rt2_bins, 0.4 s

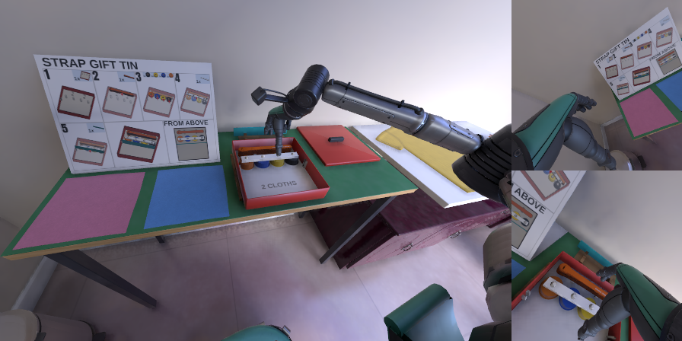R 585 -280 99, 0 0 -100, 99 -16 0, 96, tips 15 -11 123, 23 105 125, 6 100 126, -10 40 66, -22 39 59. L 462 330 349, 0 0 -100, -100 0 0, 96, tips 15 12 123, 21 -106 124, 4 -106 125, -13 -107 122, -28 -104 102. Base. Head -22 30. Camera 191 -34 396, 65 -33 -69, -37 -93 9

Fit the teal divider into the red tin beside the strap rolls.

0 132 127 137 128 128 128 33 128 137 129 128 118 129 128 118 128 128 128 128 128 128 128 128 128 128 128 128 128 0 128 128 128 128 128 128 128 128 128 128 128 128 128 128 128 128 128 128 128 128
